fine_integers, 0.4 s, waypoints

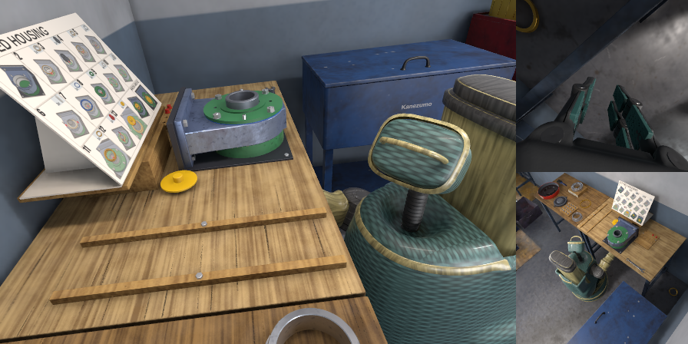R 472 -717 265, 0 0 -100, -46 89 0, 34. Base. Camera 511 490 1266, -14 -82 -55, -97 23 -9
47246,-71709,26451,7404,-30520,34,3382,0,0,0

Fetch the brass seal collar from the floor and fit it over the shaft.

48660,-86144,27095,7371,-30540,107,3382,21,0,0
